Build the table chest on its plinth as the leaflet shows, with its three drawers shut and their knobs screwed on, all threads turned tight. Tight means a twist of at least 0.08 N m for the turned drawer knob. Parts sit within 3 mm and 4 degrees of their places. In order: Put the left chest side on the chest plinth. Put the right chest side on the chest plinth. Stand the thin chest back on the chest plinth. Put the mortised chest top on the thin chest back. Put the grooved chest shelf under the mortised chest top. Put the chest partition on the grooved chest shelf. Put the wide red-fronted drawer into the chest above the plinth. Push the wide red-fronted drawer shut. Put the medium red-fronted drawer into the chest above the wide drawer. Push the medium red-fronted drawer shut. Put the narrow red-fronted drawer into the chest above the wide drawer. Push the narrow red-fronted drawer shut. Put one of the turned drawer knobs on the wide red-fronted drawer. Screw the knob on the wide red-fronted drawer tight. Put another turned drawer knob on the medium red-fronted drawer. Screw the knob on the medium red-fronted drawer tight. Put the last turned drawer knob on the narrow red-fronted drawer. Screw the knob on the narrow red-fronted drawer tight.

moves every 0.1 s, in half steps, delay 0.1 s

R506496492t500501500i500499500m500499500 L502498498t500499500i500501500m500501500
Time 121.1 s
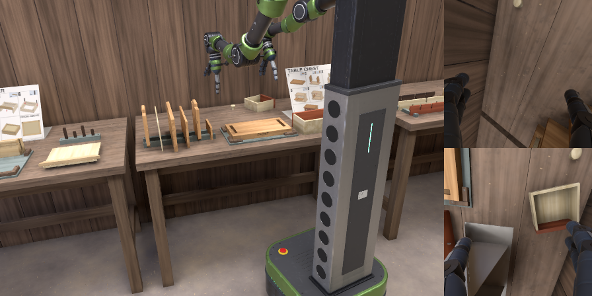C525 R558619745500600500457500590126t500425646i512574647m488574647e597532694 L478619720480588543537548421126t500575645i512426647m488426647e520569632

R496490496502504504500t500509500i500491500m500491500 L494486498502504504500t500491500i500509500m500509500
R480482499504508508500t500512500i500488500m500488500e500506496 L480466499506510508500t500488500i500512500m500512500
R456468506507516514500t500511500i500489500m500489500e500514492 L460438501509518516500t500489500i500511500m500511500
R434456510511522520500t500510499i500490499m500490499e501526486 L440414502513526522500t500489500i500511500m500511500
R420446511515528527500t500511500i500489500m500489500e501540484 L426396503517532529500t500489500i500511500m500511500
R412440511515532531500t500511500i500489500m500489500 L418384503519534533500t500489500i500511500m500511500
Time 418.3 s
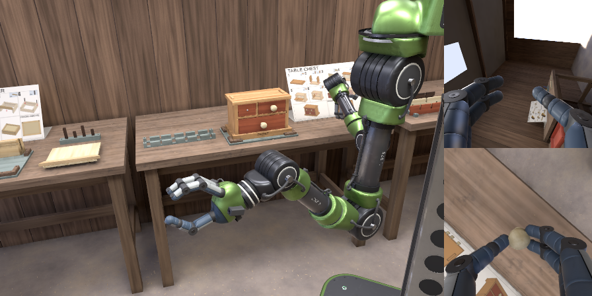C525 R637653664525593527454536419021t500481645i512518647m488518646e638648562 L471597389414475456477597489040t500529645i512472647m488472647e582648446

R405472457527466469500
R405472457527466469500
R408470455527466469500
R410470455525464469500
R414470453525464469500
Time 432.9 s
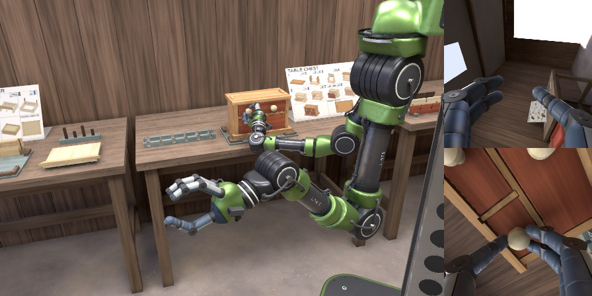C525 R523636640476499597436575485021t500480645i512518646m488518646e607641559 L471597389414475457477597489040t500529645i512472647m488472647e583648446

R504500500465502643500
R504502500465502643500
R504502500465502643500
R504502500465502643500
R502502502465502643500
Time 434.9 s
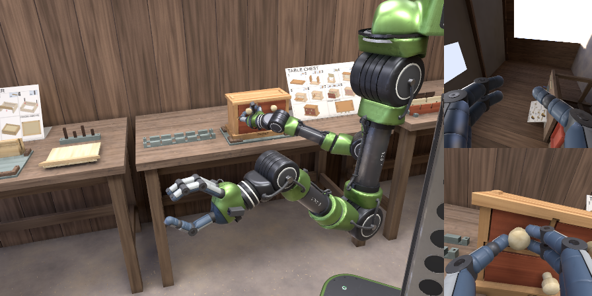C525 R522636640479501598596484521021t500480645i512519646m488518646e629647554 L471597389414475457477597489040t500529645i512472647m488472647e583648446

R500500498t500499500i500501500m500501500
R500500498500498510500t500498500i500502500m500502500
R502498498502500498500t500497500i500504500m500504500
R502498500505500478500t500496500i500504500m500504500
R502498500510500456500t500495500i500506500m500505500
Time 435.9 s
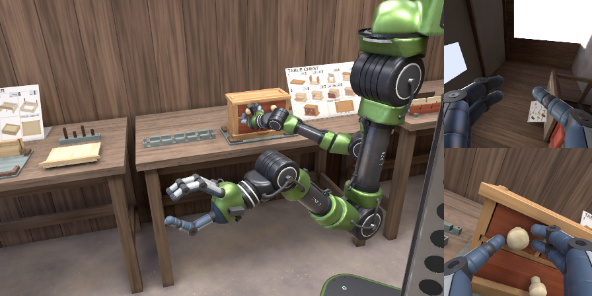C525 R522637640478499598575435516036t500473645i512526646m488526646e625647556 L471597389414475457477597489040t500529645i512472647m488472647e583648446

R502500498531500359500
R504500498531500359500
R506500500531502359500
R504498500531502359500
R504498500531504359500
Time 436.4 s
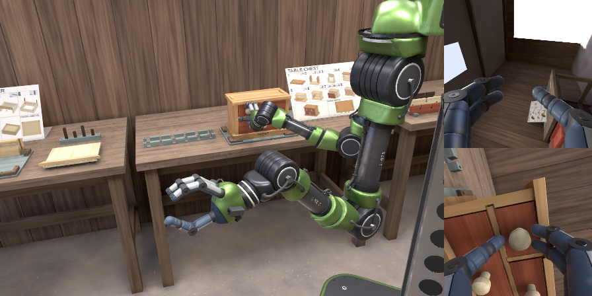C525 R522637640477499597492400497036t500473645i512526646m488526646e613643558 L471597389414475457477597489040t500529645i512472647m488472647e583648446

R504496500531504359500
R506496500531504361500
R504496500531502361500
R504498500533502361500
R504496500533502361500
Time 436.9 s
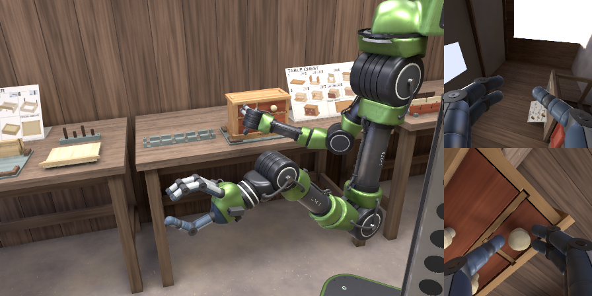C525 R523636640477500597416449480036t500473645i512526646m488526646e603639559 L471597389414475457477597489040t500529645i512472647m488472647e583648446

R504498498533502359500
R502496498533502359500
R502498500533502359500
R502498500533502361500
R504498500535502361500
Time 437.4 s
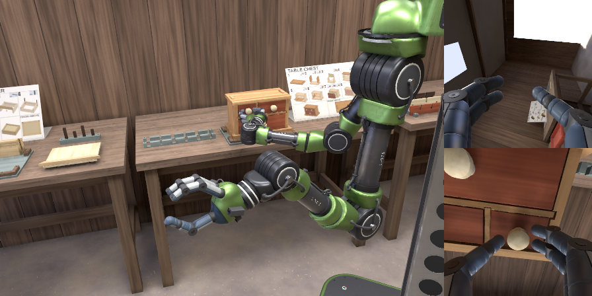C525 R523636640477501597411541479036t500473645i512526646m488526646e603639559 L471597389414475457477597489040t500529645i512472647m488472647e583648446

R502498500535500361500
R502500498535500359500
R502498498533500359500
R504500498533500359500
R504498500535500359500
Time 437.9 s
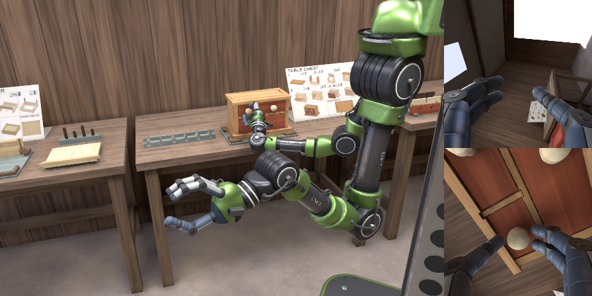C525 R522636640478501598481598494036t500473645i512526646m488526646e613643558 L471597389414475457477597489040t500529645i512472647m488472647e583648446

R502500500535498361500
R502500500535498361500
R502500500533498363500t500502500i500497500m500497500
R504498500528498379500i500498500m500498500
R502498498524498401500t500501500
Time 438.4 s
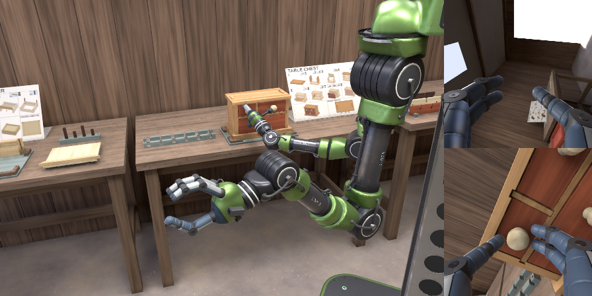C525 R522636640479501598565575513034t500474645i512525646m488524646e625647555 L471597389414475457477597489040t500529645i512472647m488472647e583648446

R502496496516496433500t500504500i500495500m500496500
R500496496509496460500m500496500
Rm500496500
Rt500503500i500495500m500496500
Rt500503500i500495500m500496500
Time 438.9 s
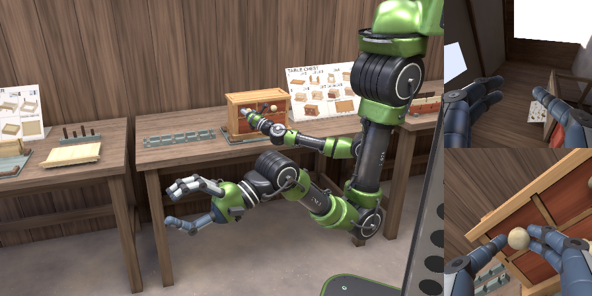C525 R522636640478500598584550519025t500478645i512520647m488520646e629647554 L471597389414475457477597489040t500529645i512472647m488472647e583648446

Rt500504501m500495500
Rt500502499i500498499m500498499
Rt500507497i500495498m500495498
Rt500511496i500492497m500492497
R502500502498500512500
R502500500495500528500i500491497m500491497
R504500502486500562500t500510497
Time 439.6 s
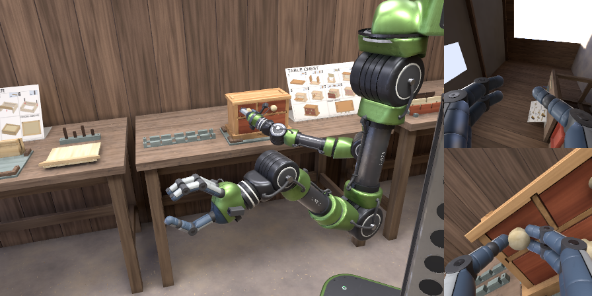C525 R522636640478500598582554519022t500480645i512518646m488519646e628647554 L471597389414475457477597489040t500529645i512472647m488472647e583648446

R502498502479500593500
R502498500474500621500
R502498500471500635500
R502498500469500643500
R502498500467500645500
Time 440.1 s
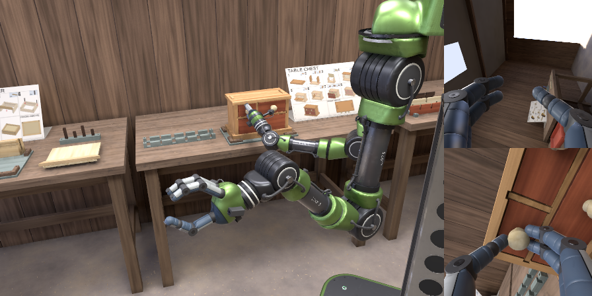C525 R522636640478500597525597505021t500480645i512518646m488518646e620645557 L471597389414475457477597489040t500529645i512472647m488472647e583648446

R504498500467500645500
R504500500467502645500
R504500502467502645500
R504500502465504645500
R504500502465504645500
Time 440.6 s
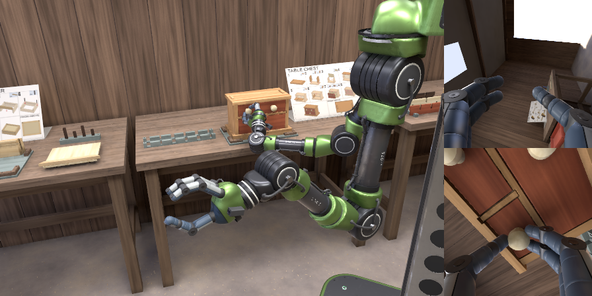C525 R522636640476499597436575485021t500480645i512518646m488518646e607641559 L471597389414475457477597489040t500529645i512472647m488472647e583648446

R504500502465504645500
R504500502465502645500
R504502500465502645500
R504502500465502645500
R502502502463502645500
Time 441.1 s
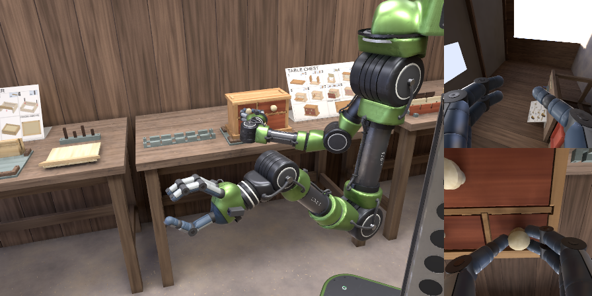C525 R523636640477499597403488477021t500480645i512518646m488518646e602638559 L471597389414475457477597489040t500529645i512472647m488472647e583648446

R502502502465500645500
R502502502465500643500
R502502502465500643500
R502502502465500643500
R502500502465500645500
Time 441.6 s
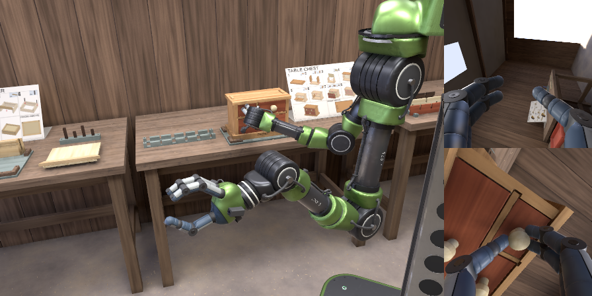C525 R522636640478499598456411489021t500480645i512518646m488518646e607641559 L471597389414475457477597489040t500529645i512472647m488472647e583648446

R502500502465498645500
R500500502467498645500
R502500502467498645500
R500498502467498645500
R502498502467498645500
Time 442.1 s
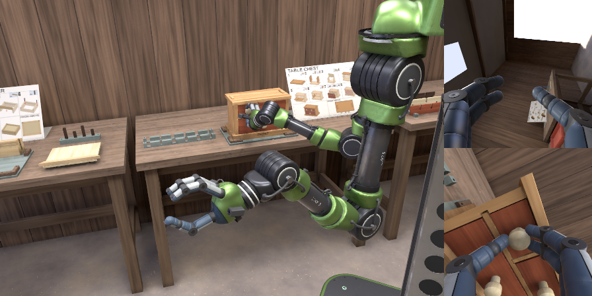C525 R522636640478500598547412510021t500480645i512518646m488519646e620645557 L471597389414475457477597489040t500529645i512472647m488472647e583648446

R502498502467498645500
R504498502467500643500
R504498502471498627500
R502498502478498603500t500508497i500493498m500493498
R500500500488496566500t500503499i500497499m500497499
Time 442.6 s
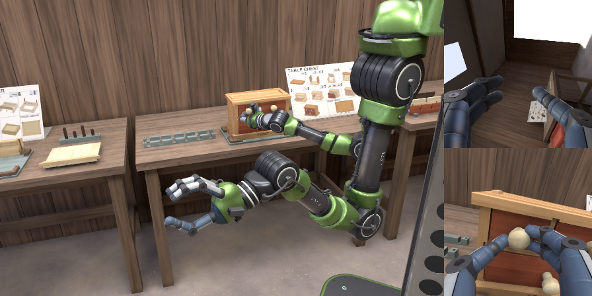C525 R522636640479501598597484520021t500480645i512518646m488518646e629647555 L471597389414475456477597489040t500529645i512472647m488472647e583648446

R500500498t500499500i500501500m500501500
R500500498500498510500t500498500i500502500m500502500
R502500500502498498500t500497500i500503500m500503500
R502500500507500480500t500496500i500504500m500504500
R504498500511500458500t500495500i500507500m500505500
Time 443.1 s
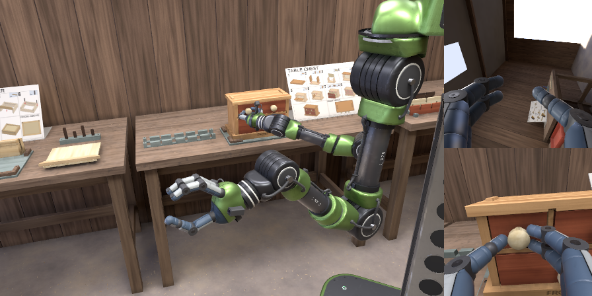C525 R522636640478500598597496522028t500477645i512521646m488521646e630648554 L471597389414475457477597489040t500529645i512472647m488472647e583648446

R502498500517500429500m500505500
R502498500522500401500i500504500
R500500498526498383500i500501500
R500500498529498373500
R500502498529498369500
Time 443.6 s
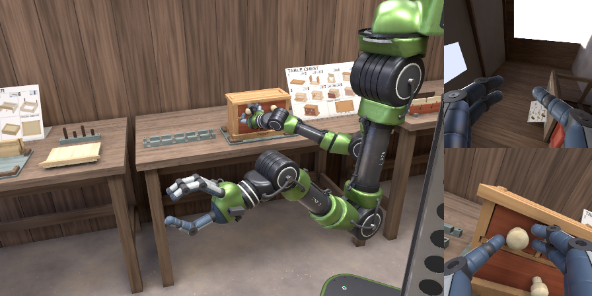C525 R522636640478499598577438517037t500473645i512527646m488526646e625647556 L471597389414475457477597489040t500529645i512472647m488472647e583648446

R502500500529500367500
R502500498529502367500
R504498500529502367500
R504498500529502367500
R506498500529502367500
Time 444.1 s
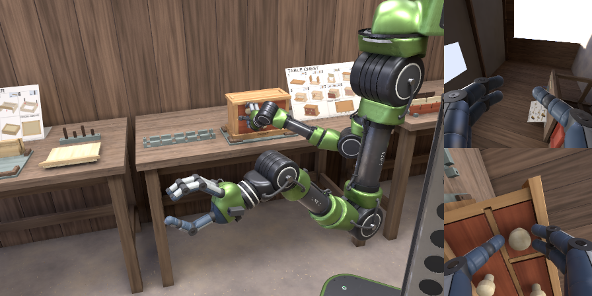C525 R522637640477499597501400499037t500473645i512527646m488526646e614643558 L471597389414475457477597489040t500529645i512472647m488472647e583648446

R506498500529504369500
R504498500529504371500t500502500i500497500m500497500
R504498500526504387500t500501500i500498500m500499500
R502498498521502407500i500498500m500498500
R504498500514502436500t500503500i500495500m500496500
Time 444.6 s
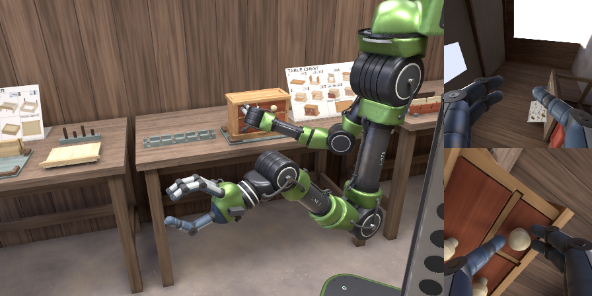C525 R523637640477500597429432483034t500474645i512525646m488525646e605640559 L471597389414475457477597489040t500529645i512472647m488472647e583648446

R504498500507502462500
Rt500503500i500495500m500496500
R502498500t500503501i500495500m500496500
Rt500503501i500501500m500496500
Rt500504501i500501500m500501500
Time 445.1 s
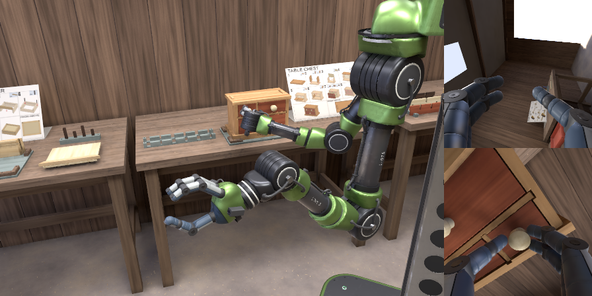C525 R523636640478500598418445482025t500478645i512520647m488520646e603639559 L471597389414475457477597489040t500529645i512472647m488472647e583648446

Rt500502500
Rt500504498i500495499m500497499
Rt500507497i500491498m500492498
R502500500500500510500t500508497
R502500500495500524500t500509497i500491498m500492498
R502500500488500554500t500510497m500492498
R502500500479498587500t500510496i500491497
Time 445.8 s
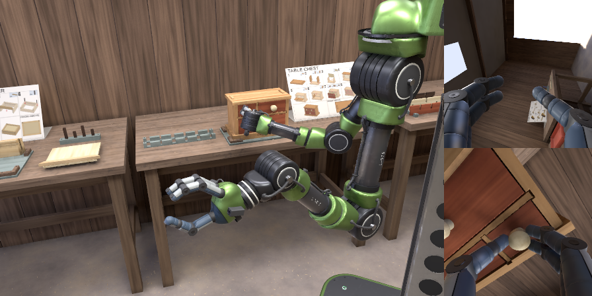C525 R523636640478500598422440482022t500480645i512519647m488519646e604639559 L471597389414475457477597489040t500529645i512472647m488472647e583648446

R502500500474498617500
R502500502469500633500
R502500502467500641500t500511496i500490497m500491497
R502500502465500643500t500513496i500489497m500489497
R502500500469498631500t500514495i500488496m500488496
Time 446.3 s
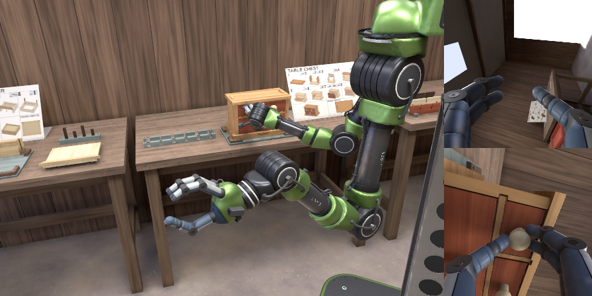C525 R522637640478499598487401496022t500480644i512519647m488519646e613643559 L471597389414475457477597489040t500529645i512472647m488472647e583648446

R502498500472498609500
R502498500479498585500t500514495
R502498502484498565500
R502500500488500554500
R502500502488500548500
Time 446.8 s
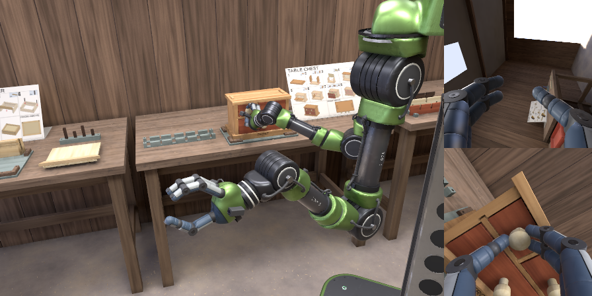C525 R522637640478500598549414511021t500481644i512518646m488519646e621646557 L471597389414475457477597489040t500529645i512472647m488472647e583648446

R502500502490500544500
R502500502490498544500
R504500502490498544500
R504500502490500544500
R504500502491500536500
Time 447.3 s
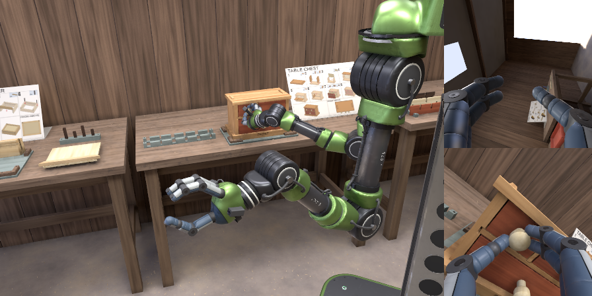C525 R522636640478500597572433516021t500481644i512518646m488519646e624646556 L471597389414475457477597489040t500529645i512472647m488472647e583648446

hold
hold
hold
hold
R502502502500500498500t500512496i500490497
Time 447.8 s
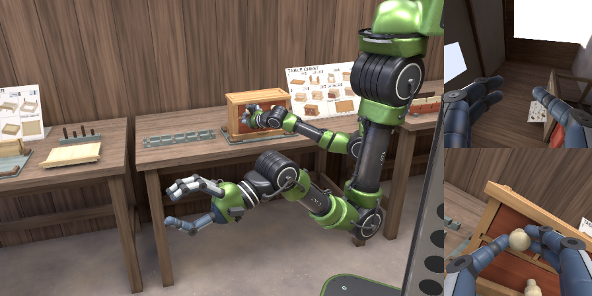C525 R522636640478500597580443518020t500481644i512517646m488519646e625647556 L471597389414475457477597489040t500529645i512472647m488472647e583648446

Rt500506499i500496499m500495499
Rt500499500i500501500m500501500
R502502502500500498500t500498500i500502500m500502500
Rt500497500i500503500m500503500
Rt500496500i500503500m500504500
Rt500495500i500506500m500504500
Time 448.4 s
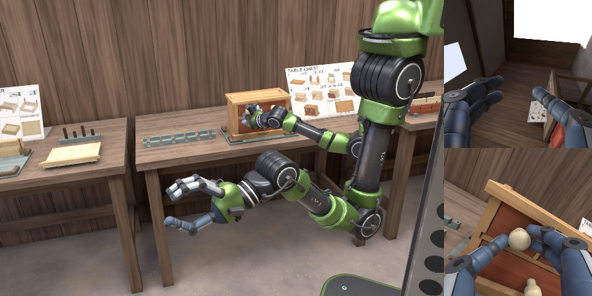C525 R522636641478500597579441518026t500478645i512521647m488522646e625647556 L471597389414475457477597489040t500529645i512472647m488472647e583648446

Ri500506500
Ri500504500m500502500
Rt500498501
R504498496t500495501i500504500m500505500
R509498474t500487501i500512500m500513500
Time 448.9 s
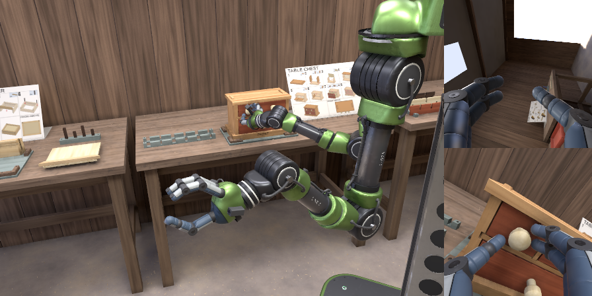C525 R522636641478500597579441518037t500473645i512527647m488526647e625647556 L471597389414475457477597489040t500529645i512472647m488472647e583648446

R514494448t500496500i500503500m500504500
R521482413t500491500i500509500m500509500
R528470387t500490500i500510500m500510500
R533458373
R533452373
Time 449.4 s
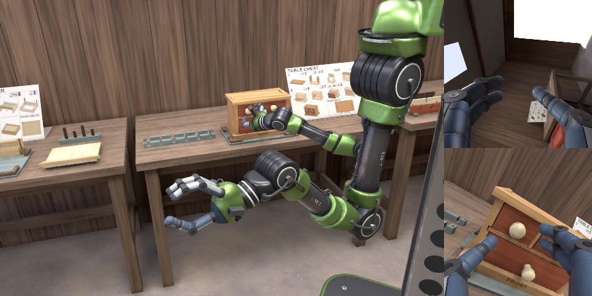C525 R525633625477500597579441519065t500458646i512540647m488540647e631648551 L471597389414475456477597489040t500529645i512472647m488472647e583648446

R530454391
R523462415
R516476447
hold
hold
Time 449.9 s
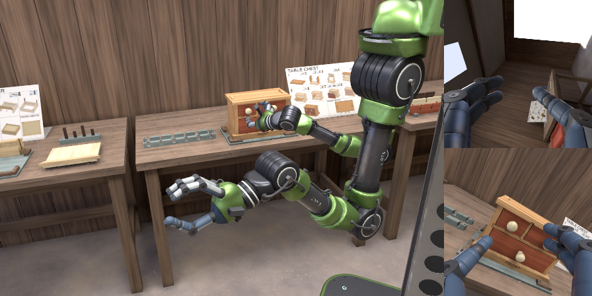C525 R529627609478500597579441518070t500456646i512543647m488543647e635648549 L471597389414475457477597489040t500529645i512472647m488472647e583648446

hold
hold
hold
hold
hold
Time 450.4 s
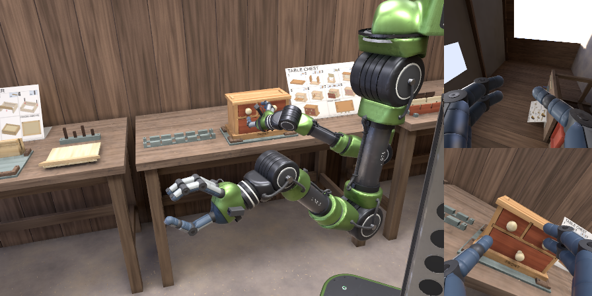C525 R529627609478500597579441518070t500456646i512543647m488543647e635648549 L471597389414475457477597489040t500529645i512472647m488472647e583648446

hold
hold
hold
